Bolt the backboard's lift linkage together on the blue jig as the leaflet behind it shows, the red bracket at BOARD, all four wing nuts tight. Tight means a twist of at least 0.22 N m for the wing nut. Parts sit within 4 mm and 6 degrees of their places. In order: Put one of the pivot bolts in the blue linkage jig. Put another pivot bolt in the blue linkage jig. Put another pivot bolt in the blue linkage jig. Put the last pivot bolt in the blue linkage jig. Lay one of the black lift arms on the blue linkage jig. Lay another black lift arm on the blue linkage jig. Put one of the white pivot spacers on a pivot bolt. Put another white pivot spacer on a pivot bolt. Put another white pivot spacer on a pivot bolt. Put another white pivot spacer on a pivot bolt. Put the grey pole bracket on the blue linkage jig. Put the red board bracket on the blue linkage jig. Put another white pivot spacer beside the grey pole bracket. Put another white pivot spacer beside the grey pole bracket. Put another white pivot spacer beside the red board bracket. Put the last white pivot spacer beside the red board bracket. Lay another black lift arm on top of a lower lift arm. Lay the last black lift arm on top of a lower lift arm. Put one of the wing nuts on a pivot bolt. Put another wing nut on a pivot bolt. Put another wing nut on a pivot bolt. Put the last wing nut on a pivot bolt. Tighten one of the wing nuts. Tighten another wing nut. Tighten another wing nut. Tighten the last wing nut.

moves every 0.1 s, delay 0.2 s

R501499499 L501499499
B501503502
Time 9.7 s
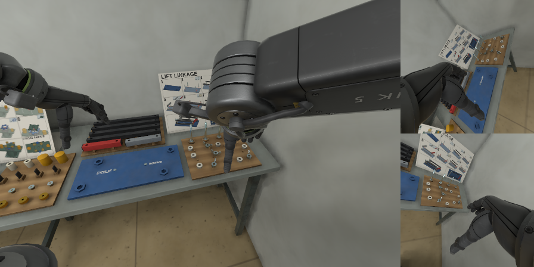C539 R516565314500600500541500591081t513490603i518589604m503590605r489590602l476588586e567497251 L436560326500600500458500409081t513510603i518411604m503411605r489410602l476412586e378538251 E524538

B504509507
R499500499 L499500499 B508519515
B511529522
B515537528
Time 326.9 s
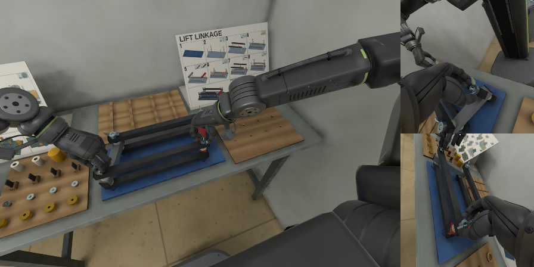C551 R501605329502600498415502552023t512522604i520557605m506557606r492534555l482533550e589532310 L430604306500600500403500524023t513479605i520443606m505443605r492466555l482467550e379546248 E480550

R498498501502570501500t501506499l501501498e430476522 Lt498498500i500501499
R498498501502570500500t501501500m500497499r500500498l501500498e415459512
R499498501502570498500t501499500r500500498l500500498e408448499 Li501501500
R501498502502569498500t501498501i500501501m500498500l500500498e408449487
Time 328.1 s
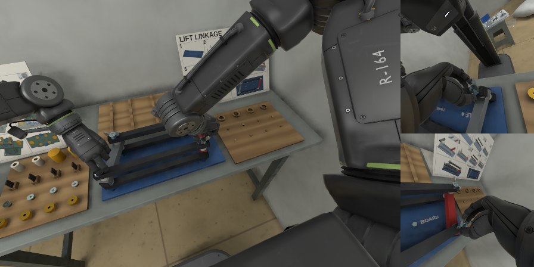C551 R500604330500600500561500579018t511524604i520554605m505555605r492534552l482533547e542512314 L431604305499600500421500561022t512478604i520443606m505443605r492466555l482467550e386539258 E480550

R500491498500447500500 L499492500501448500500t500499500
R501488496499432500500t501500500i500501500m500501500r500499502l500499502e570507499 L499489499500432500500
R501488494500427500500t500498500i500502500m500502500r499500502e597536505 L498487498500426500500t501501500e475496444
R502489496500426501500l500500501e608560502 L499487499500425499500e479498445
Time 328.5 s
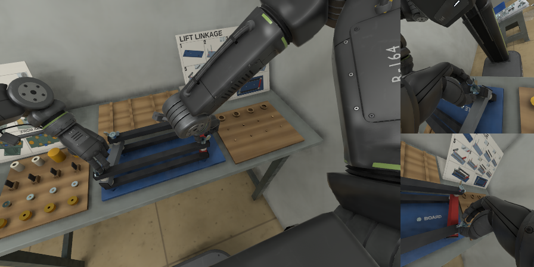C551 R500603330500600500537500593018t513524605i520554605m505555605r492534554l482534548e547508312 L431603306499600500407499537021t511477604i520444606m505443605r492466555l482467550e383537252 E480550

R503491498501428501500r500500501e600570493 L500489499501427499500e484498453
R504493500501433502500e578560486 L501493498502433498500e493491464
R505496500501437502500e552538483 L501495497502438499500e496495476
R504498500501440502500e531522487 L501497497502441499500e496507487
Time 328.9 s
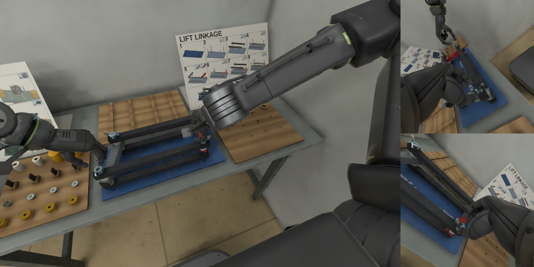C551 R499600329501600498464502593022t513522605i520556605m505556605r491534555l482533550e578523313 L429600306498600499407497463022t512478604i520444606m505443605r492466555l482467550e375536234 E480550

R502498501501441502500e519523494 L501498498501442499500
R501498501501442502500e508534503 L500499499502441500500
R501499501500438502500 L500499499502437501500
R503499501499433502500 L501499499502432501500e518484547
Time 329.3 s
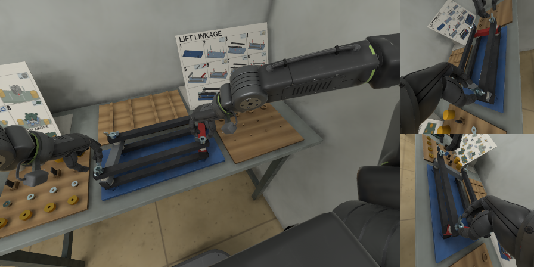C551 R500599329502600500407502536022t513522605i520556605m505556605r492534556l482533550e592534309 L429599305499600498464498407022t512478604i520444606m505443605r492466555l482467550e374536228 E480550

R502499500498428502500 L502498499501428501500e535462562
R501498499498426502500 L502499498501426501500e556441568
R500500499498427501500e449503528 L501500498500427503500e573432566
R500501499498429501500e441485525 L500501498500429504500e583436556
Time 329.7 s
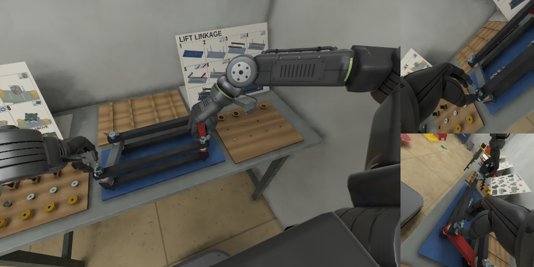C551 R501599330502600502407502462022t513522605i520556605m505556605r492534556l482533550e589543313 L430599304502600499538498408022t512478604i520444606m505443605r492466555l482467550e379531241 E480550

R500506499498443500500e444472517 L500505498500443504500e576452543
R500513499499465500500e460479510 L499512498501464503500e557472529
R500515499500498499500e489491502 L498514498500497502500e529486513
R499511498500533499500e520499493 L497511499500532501500e495496492
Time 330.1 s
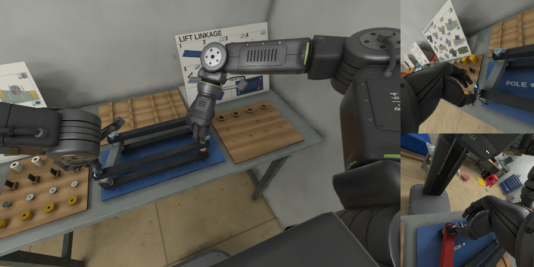C551 R501600329500600501457501410022t513522605i520556605m505556605r492534556l482533550e572540321 L430600304502600499590498456022t512478604i520444606m505443605r492466555l482467550e402511260 E480550

R499505497500558499500e543505484 L498505499499558500500e459511472
R499501497500571500500e554509478 L500502499499571499500e428534453
R498499497500573501500 L500500499500573499500e417555440
R497498498500572502500e542499475 L499500500501571500500e424567435
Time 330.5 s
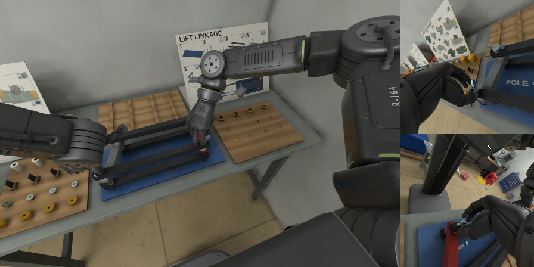C551 R501605329501600501446501416022t513522605i520556605m505556605r492534556l482533550e574538320 L429604304500600499584500446022t512478604i520444606m505443605r492466555l482467550e405508259 E480550

R497498498500568502500e530492479 L497499501502567500500e441566436
R498498498500562502500t501501500e521495485 L497499501502562500500e460554445
R498498498500557502500 L498499501502558499500
R498498499500555502500 L499499501502556499500i500502499e490513477
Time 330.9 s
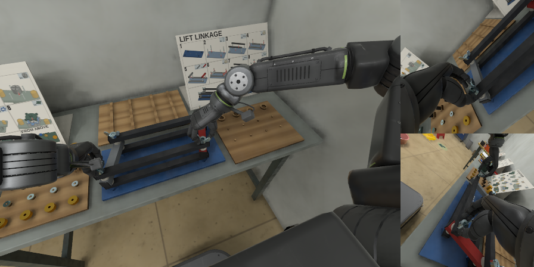C551 R501605330502600501401503484023t512521605i520556605m506557605r492534556l482533550e589538312 L430604305500600498517498401023t513478604i520442606m505443605r492466555l482467550e380527240 E480550

R498498500500555502500 L500499502502555499500e494515490
R497498501501555502500m500498499 L500498503502554499500t499500501e494527499
R497498501502559501500 L500498503501558498500
R497498502502566501500t502501500 L501499501500566498500
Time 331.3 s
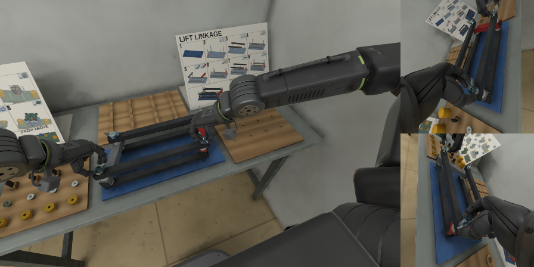C551 R501605329502600499409502541023t512522605i520556605m506558606r492534556l482533550e591536310 L430604305499600498459498409023t513478604i520443605m505443605r492466555l482467550e375535231 E480550

R498498502501572500500e434478527 L502499501500573498500t498499500
R499499502501575500500e414454519 L504498500500576497500
R500498502501576499500m499498499e401436505 L505498500500577497500i500502500e522507556
R501498502502577498500m499498500e398435490 L505498498499577497500t498499499e532488560
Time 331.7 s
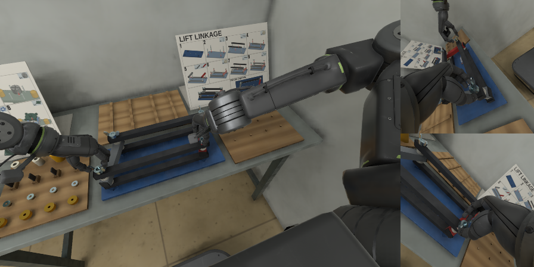C551 R500605330500600498457501590023t512521605i520556605m506557605r492534556l482533550e579535318 L429604306497600499410497456023t514478605i520443605m505443605r492466555l482467550e374544237 E480550

R502497502502562497500e419451484 L504498498499562498500t498499499e533476550
R502497501502538498500t502502499 L502497499499537499500t498499499e524477532
Rm500499500
L502498499500505500500
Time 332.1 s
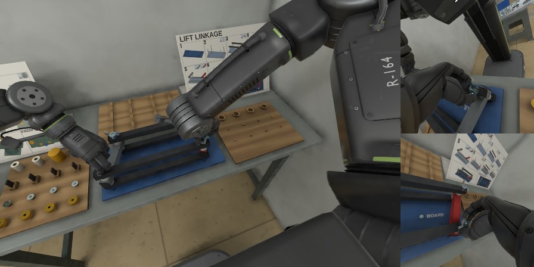C551 R500605330498600498542502591022t512522605i520556605m505556605r492534556l482533550e549516317 L431604305499600500409499542022t513478605i520444605m505443605r492466555l482467550e383542254 E480550

hold
Rt501502500
R501499499
Rm500500499
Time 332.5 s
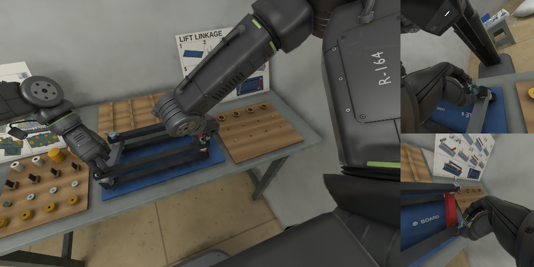C551 R500605330500600500561500579022t513522604i520556605m505556605r492534556l482533550e543513315 L431604305500600500421500561022t512479604i520444605m505443605r492466555l482467550e386539258 E480550

R502499499 L501498499i500500499
Lt499498500
R502499500 L501498500
hold
Rm500499500 Li500500501
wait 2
